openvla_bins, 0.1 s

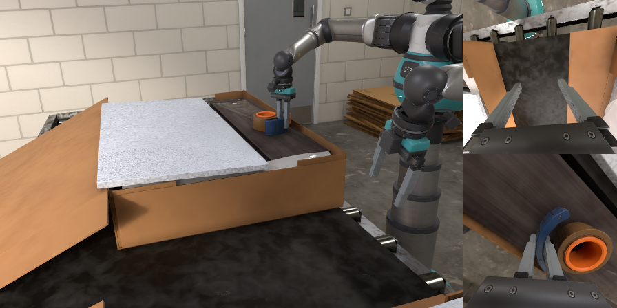R 189 -108 1452, 5 93 36, -76 -20 61, 15. L 318 64 812, -4 79 61, 28 60 -75, 80. Camera 647, -4 -93 -36

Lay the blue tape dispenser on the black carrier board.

129 119 122 127 121 125 0 128 128 128 128 128 128 255
